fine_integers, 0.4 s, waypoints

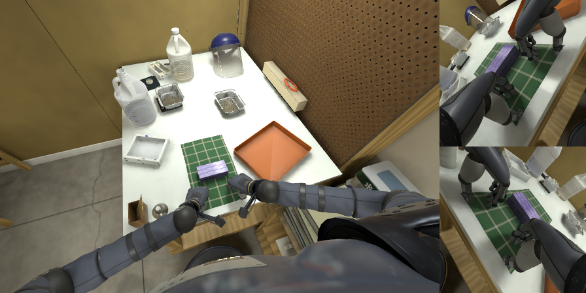R 361 -152 875, 2 2 -100, 86 50 3, 32, tips 14 23 124, 21 71 126, 4 70 126, -12 71 122, -28 73 109. L 355 -14 876, 3 -1 -100, -90 44 -3, 32, tips 15 -23 125, 21 -70 125, 4 -71 125, -12 -71 122, -27 -73 109. Base. Head -15 55. Camera 118 -18 1601, 56 -15 -82, -26 -97 0
36075,-15203,87535,15609,27157,436,3211,1444,2339,12420,2078,7057,12573,432,7042,12574,-1234,7069,12175,-2792,7271,10937,35475,-1411,87604,-16531,26501,-448,3199,1489,-2331,12458,2081,-7001,12548,422,-7059,12503,-1228,-7054,12171,-2746,-7310,10918,0,0,0,-2610,9597

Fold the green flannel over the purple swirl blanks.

36131,-15281,87208,15694,27313,-78,3172,1531,2333,12444,2159,6994,12539,436,7035,12577,-1237,7062,12178,-2786,7255,10936,35592,-1358,87250,-16661,26626,65,3162,1668,-2410,12472,2079,-7019,12552,425,-7066,12499,-1230,-7049,12174,-2746,-7294,10917,-15,0,1,-2613,9596
